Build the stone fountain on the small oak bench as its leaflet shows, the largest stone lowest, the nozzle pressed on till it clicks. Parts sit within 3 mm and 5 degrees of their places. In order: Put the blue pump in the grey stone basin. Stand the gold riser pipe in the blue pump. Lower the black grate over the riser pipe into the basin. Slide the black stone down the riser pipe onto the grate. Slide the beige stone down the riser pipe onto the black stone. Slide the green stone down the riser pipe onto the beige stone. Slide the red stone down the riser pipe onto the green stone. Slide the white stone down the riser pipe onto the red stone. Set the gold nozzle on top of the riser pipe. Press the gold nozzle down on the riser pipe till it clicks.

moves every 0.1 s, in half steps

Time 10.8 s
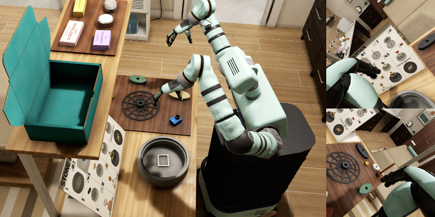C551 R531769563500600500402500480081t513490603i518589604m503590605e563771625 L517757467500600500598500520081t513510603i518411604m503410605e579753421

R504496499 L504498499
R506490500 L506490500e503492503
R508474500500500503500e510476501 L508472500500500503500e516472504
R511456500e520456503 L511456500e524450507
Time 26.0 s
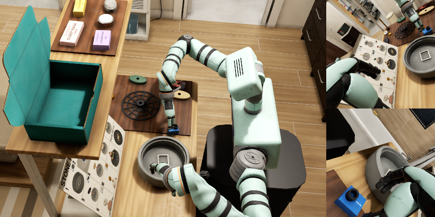C551 R523818487500600500512500401048t513509605i520569606m505569605e541784578 L514759385500600500560500420081t513510603i518411604m503410605e583753338

R523532503
R523538503
R516534501
R510528501
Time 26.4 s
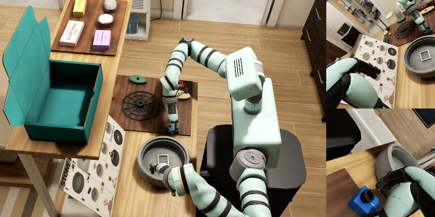C551 R526826488500600500512500401048t513509605i520569606m505569605e543789579 L514759385500600500560500420081t513510603i518411604m503410605e583753338

R504522501
R501518501
R501510501
R503502503
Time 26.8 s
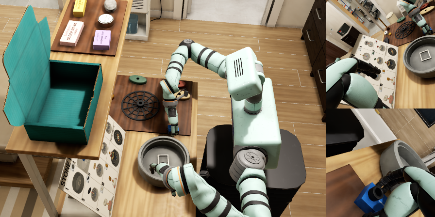C551 R527830488500600500512500401048t513509605i520569606m505569605e544792580 L514759385500600500560500420081t513510603i518411604m503410605e583753338

hold
Rt500504500i500497500m500497500
Rt500506500i500495500m500495500
Rm500495500
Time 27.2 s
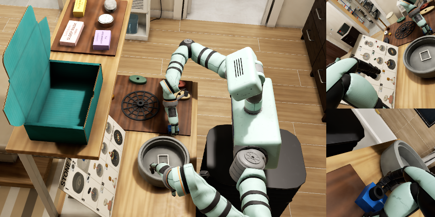C551 R527830488500600500512500401043t513511605i520567606m505567606e544792580 L514759385500600500560500420081t513510603i518411604m503410605e583753338

Rt500505500i500494500m500495500
Rt500504500i500494500m500495500
Rt500504500i500493500m500495500
R503498500t500499500i500498500m500494500
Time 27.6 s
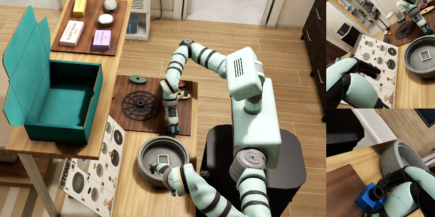C551 R527830488500600500512500401034t513515605i521561606m505562606e544792580 L514759385500600500560500420081t513510603i518411604m503410605e583753338

Rt500502499i499497499m500499499
Rt500508499i499495499m500498499
Rt501514497i499494498m500497498
R501494501t501514498i499494499m500495499
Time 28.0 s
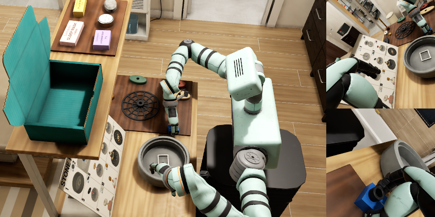C551 R527830488500600500512500401032t513515604i520560606m505561605e544792580 L514759385500600500560500420081t513510603i518411604m503410605e583753338

R501478501t501514497i499493498
R501456501t501513498m500494499
R503432500500502500500i499492498
R501416496500506500500
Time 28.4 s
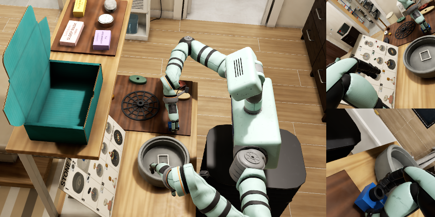C551 R527822488500600500511500401031t513516604i520560605m506560605e543786580 L514759385500600500560500420081t513510603i518411604m503410605e583753338

R499422487500514500500
R496440479500524500500
R496466473499530501500
R494486472497534500500
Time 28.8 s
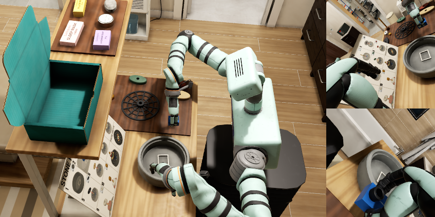C551 R526809483500600500495500400031t513516604i520560605m506560606e540776577 L514759385500600500560500420081t513510603i518411604m503410605e583753338

R493496470497536500500
R493498470500536500500
R494498472500534500500
R494496472499536501500
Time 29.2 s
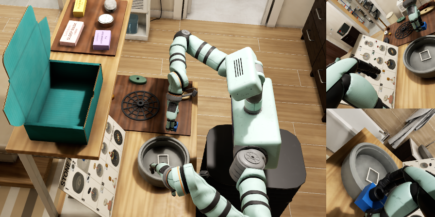C551 R524809477500600500468500405031t513516604i520560605m506560606e536772572 L514759385500600500560500420081t513510603i518411604m503410605e583753338

R493496470499536501500
R493498470499536501500
R494498472500536500500
R494496472500534500500
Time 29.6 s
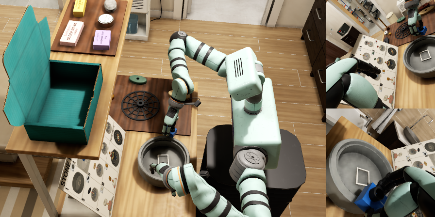C551 R522809470500600500444500417031t513516604i520560605m506560606e531767563 L514759385500600500560500420081t513510603i518411604m503410605e583753338

R494496472499534501500
R494498472499536501500
R494498472500536500500
R494498472500536500500
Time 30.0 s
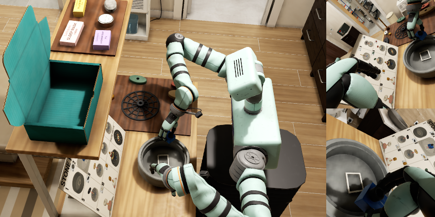C551 R520809463500600500424500435031t513516604i520560605m506560606e527761552 L514759385500600500560500420081t513510603i518411604m503410605e583753338

R494498472500536503500
R494496472500534503500
R493496470500534500500
R493498470500536500500
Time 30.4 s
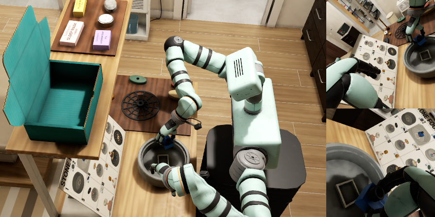C551 R518810456500600500409500458031t513516604i520560605m506560606e525754539 L514759385500600500560500420081t513510603i518411604m503410605e583753338

R494500472499536501500
R494504472499534501500
R494516472499534501500e499492436
R494526475499532501500t502513498i500493499m499494498
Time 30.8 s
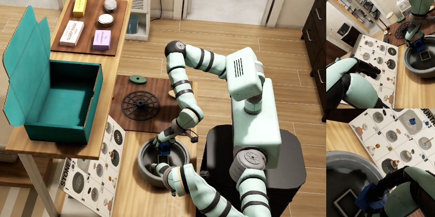C551 R516812449500600500401500484031t513516604i520560605m506560606e526749525 L514759385500600500560500420081t513510603i518411604m503410605e583753338

R499538484500520500500
R501546493500510500500
R501542499
R503532503
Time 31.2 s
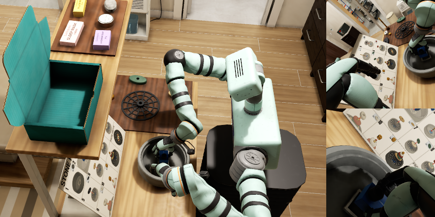C551 R516822447500600500400500495031t513516605i521560606m505560605e525753517 L514759385500600500560500420081t513510603i518411604m503410605e583753338

R503518503
hold
hold
hold
hold
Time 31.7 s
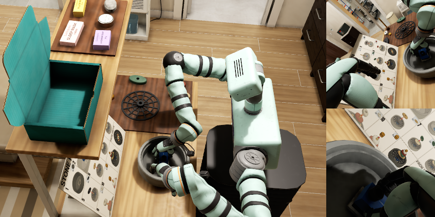C551 R516824447500600500400500494031t513516605i521560606m505560605e524755517 L514759385500600500560500420081t513510603i518411604m503410605e583753338

R503506506
R503514508499500499500
R501516507
R501514504
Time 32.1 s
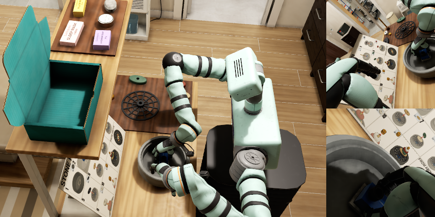C551 R516827448501600499400501494031t513516605i521560606m505560605e523757518 L514759385500600500560500420081t513510603i518411604m503410605e583753338

R501508501
Rt500513497m500495498
hold
hold
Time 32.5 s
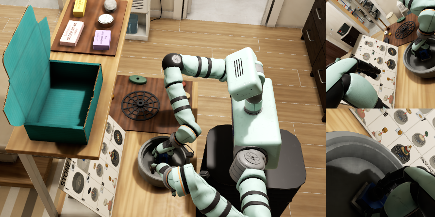C551 R516829448501600500400500494031t513516605i521560606m505560605e523758517 L514759385500600500560500420081t513510603i518411604m503410605e583753338

Rt500510498i499495499m500496499
Rt500503500i500498500m500499500
Rt500499500i500501500m500501500
Rt500499500i500502500
Rt500498500i500502500m500502500
Rt500498500i500503500m500503500
Rt500495500i500507500m500506500
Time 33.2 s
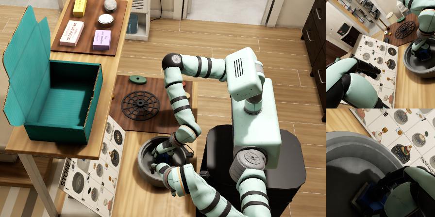C551 R516829448501600500400501494036t513513605i521562606m505562605e523758517 L514759385500600500560500420081t513510603i518411604m503410605e583753338

Rt500495500i500507500m500507500
Rt500497500
hold
R503494503
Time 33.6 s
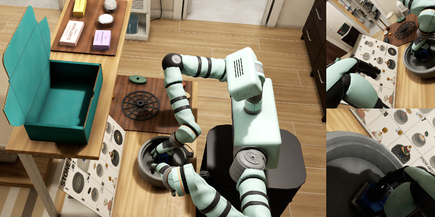C551 R516829448501600500400501494047t513509605i521569606m505569605e523758517 L514759385500600500560500420081t513510603i518411604m503410605e583753338

R503478503
R501458504
R496436513e508468523
R489424528e510464541
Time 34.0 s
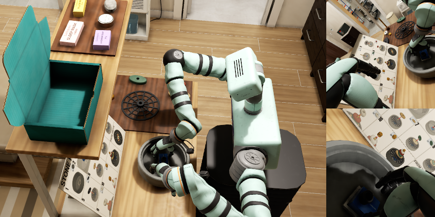C551 R515820449500600499400500494047t513509605i521569606m505569605e524753520 L514759384500600500560500420081t513510603i518411604m503410605e583753338

R474440556500502500500e507476566
R459464580500508500500t500504500i499497500m500497500e507494586
R452472590500516500500t500506500i499495500m500495500
R453470592500524500500t500506500
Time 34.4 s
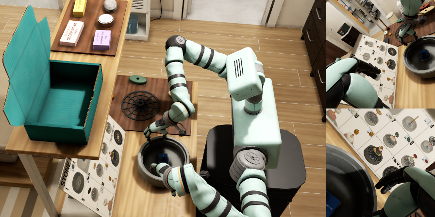C551 R506811464500600499400500500043t513512605i520567606m505567605e527749537 L514759385500600500560500420081t513510603i518411604m503410605e583753338

R454470590501528501500t500505500i500495500m500495500
R454468590501528501500t500504500i500495500m500495500
R453468592503528500500i500497500m500498500
R452470593503530500500t500501500m500499500
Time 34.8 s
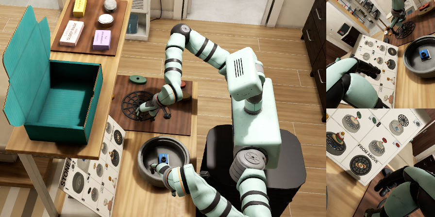C551 R495805484500600499402500521032t513517605i520561606m505562605e532746552 L514759384500600500560500420081t513510603i518411604m503410605e583753338

R453470592500530500500t500503500i500498500m500499500
R452470590500530500500t500501500i500499500
R452470590501530501500
R453468592501528501500
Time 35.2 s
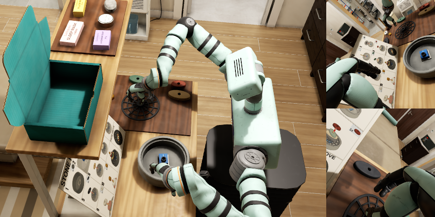C551 R484798503500600499410501543029t513518605i520560606m505561605e538744561 L514759385500600500560500420081t513510603i518411604m503410605e583753338

R454468590501528501500i500501500
R453470592501528501500
R453470592501528501500
R454470590501528501500
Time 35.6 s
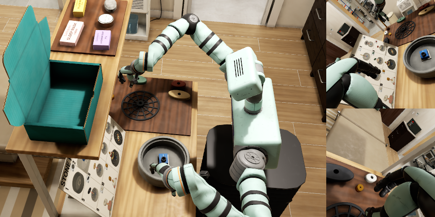C551 R473792523500600499421501561030t513518605i520561606m505561605e541744566 L514759385500600500560500420081t513510603i518411604m503410605e583753338

R453470592501530501500
R452470590501530501500
R452474590503528500500
R453480592501530501500
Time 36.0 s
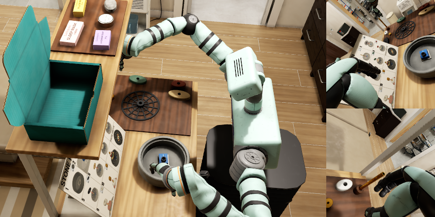C551 R461786543501600499436501577030t513518605i520561606m505561605e540746566 L514759385500600500560500420081t513510603i518411604m503410605e583753338

R453496589501530501500
R456510583501528501500
R467518564503520503500
R480518542503514503500
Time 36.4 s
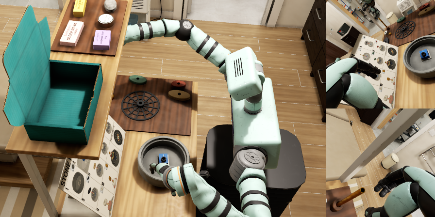C551 R452788560501600499453501588030t513518605i520561606m505561605e535750562 L514759385500600500560500420081t513510603i518411604m503410605e583753338

R490508521
hold
R503498500501500501500
hold
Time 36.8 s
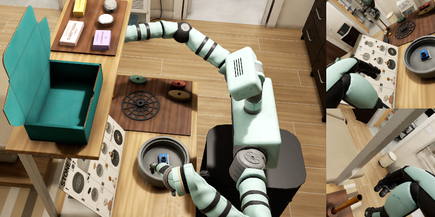C551 R450789563500600500456500590030t513518605i520561606m505561605e534752561 L514759385500600500560500420081t513510603i518411604m503410605e583753338

R503498500
hold
R494502494
R477508486
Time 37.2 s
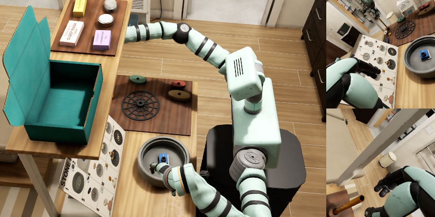C551 R448790562500600500456500590030t513518605i520561606m505561605e533752560 L514759385500600500560500420081t513510603i518411604m503410605e583753338

R475524486
R487548493
R497558500
R503556503
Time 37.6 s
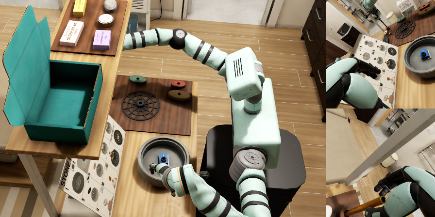C551 R445801560500600500456500590030t513518605i520561606m505561605e530758556 L514759385500600500560500420081t513510603i518411604m503410605e583753338

R504546501
R504536501
R503524500
hold
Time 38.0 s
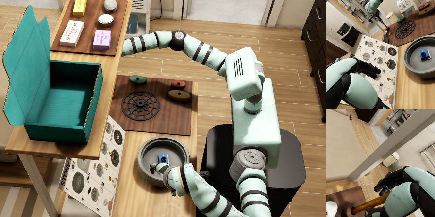C551 R445808560500600500456500590030t513518605i520561606m505561605e529761558 L514759385500600500560500420081t513510603i518411604m503410605e583753338

hold
Rt500503500i500496500m500498500
Rt500505500i500493500m500495500
Rt500505500
Rt500505500i500493500m500495500
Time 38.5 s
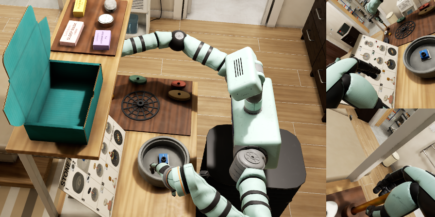C551 R445808560500600500456500590022t513522605i520555606m505557605e529761558 L514759385500600500560500420081t513510603i518411604m503410605e583753338

Rt500505500i500493500m500495500
Ri500493500m500495500
Rt500505500i500493499m500495500
Rt500505500i500493499m500495500
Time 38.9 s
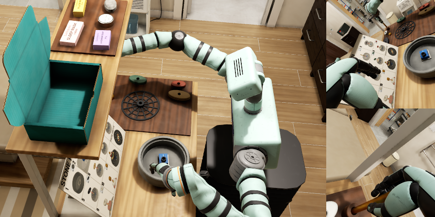C551 R445808560500600500456500590010t513527605i520548606m505551605e529761558 L514759385500600500560500420081t513510603i518411604m503410605e583753338

Rt500505500i500494500m500495500
Rm500495500
Rt500504498i500499499m500499499
Rt500508497i499498498m500497498
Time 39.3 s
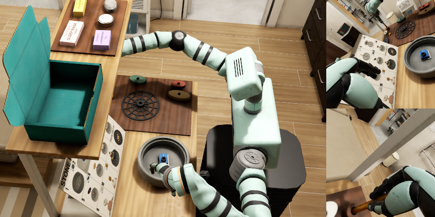C551 R445808560500600500456500590004t513529605i520543606m505548606e529761558 L514759385500600500560500420081t513510603i518411604m503410605e583753338

R504494501t501511496m500496497
R504478501t501509497
R503456500t500509497i499497499m500494497
R504440499
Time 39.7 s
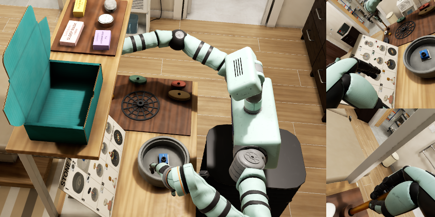C551 R445804560500600500456500590003t513531604i520543605m506549605e530760557 L514759385500600500560500420081t513510603i518411604m503410605e583753338

R507430496500498500500
R517418480500492500500
R527416459500486500500
R541440437500478500500
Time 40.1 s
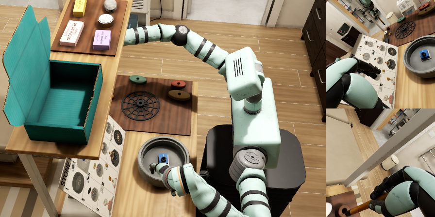C551 R448787556500600500450500587003t513531604i520543605m506549605e532752557 L514759385500600500560500420081t513510603i518411604m503410605e583753338

R554470415500472500500
R560490407499468499500e525472520
R561500406500466497500
R560502404499466499500
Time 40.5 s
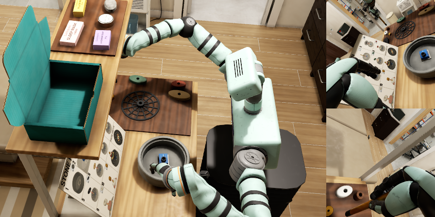C551 R460784536499600501432499573003t513531604i520543605m506549605e538745563 L514759385500600500560500420081t513510603i518411604m503410605e583753338

R558502405499468499500
R560502404499468499500
R561502403499466499500
R561504403497466497500
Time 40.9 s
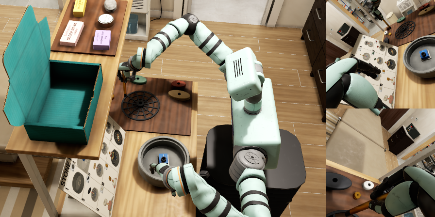C551 R473785515499600501416498554003t513531604i520543605m506549605e540742562 L514759385500600500560500420081t513510603i518411604m503410605e583753338

R560502404497466497500
R558502405499466499500
R560504404499466499500
R561504403499466499500
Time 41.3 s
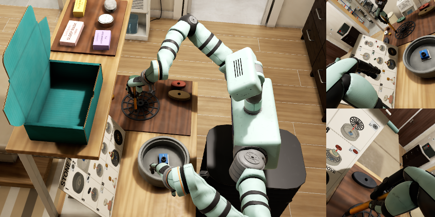C551 R486786494499600500405499531003t513531604i520543605m506549605e538739556 L514759385500600500560500420081t513510603i518411604m503410605e583753338

R560502404499466499500
R560502404499466499500
R560502404499466499500
R560502404499466499500e478504443
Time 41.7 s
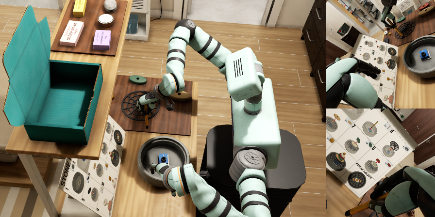C551 R498787473499600501400499506003t513531604i520543605m506549605e535737546 L514759385500600500560500420081t513510603i518411604m503410605e583753338

R560502404499468499500e478508438
R561502406499468499500
R558504408499468499500
R547510428497474500500i500498500m499493497
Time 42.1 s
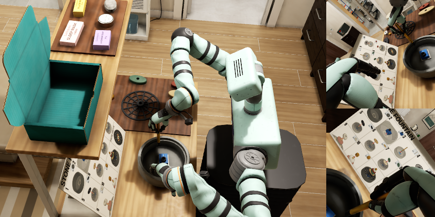C551 R511788452500600501402500482003t513531604i520543605m506549605e531738531 L514759384500600500560500420081t513510603i518411604m503410605e583753338

R534520449497480500500
R521526470499488499500
R511528489499494499500
R506518497
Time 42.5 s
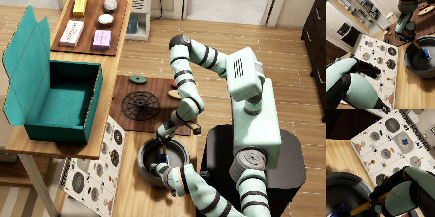C551 R516794445500600500404500472002t513531604i520542605m505549605e529741525 L514759385500600500560500420081t513510603i518411604m503410605e583753338

hold
R504498501
hold
R503498503500500503500
